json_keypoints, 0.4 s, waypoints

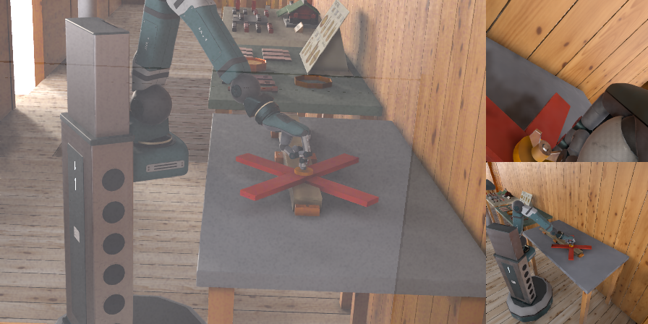R 262 -460 896, 12 -30 -95, 35 -88 32, 0, tips 21 44 80, 17 47 124, 6 44 74. Base. Camera -758 -1936 1509, 47 82 -32, 87 -49 5
{"arm": {"points": [247.3, -424.5, 1010.1, 258.4, -451.4, 893.2, 265.4, -469.0, 899.7], "thumb": [21.1, 43.7, 80.4], "index": [17.3, 47.3, 124.3], "middle": [5.9, 43.7, 74.5]}, "base": [0.0, 0.0, 0.000]}

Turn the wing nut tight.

{"arm": {"points": [244.8, -394.0, 1010.2, 256.9, -421.0, 893.4, 264.2, -438.4, 899.9], "thumb": [21.5, 44.0, 81.2], "index": [16.4, 53.7, 125.9], "middle": [5.8, 43.5, 74.5]}, "base": [-0.1, 0.0, 0.000]}
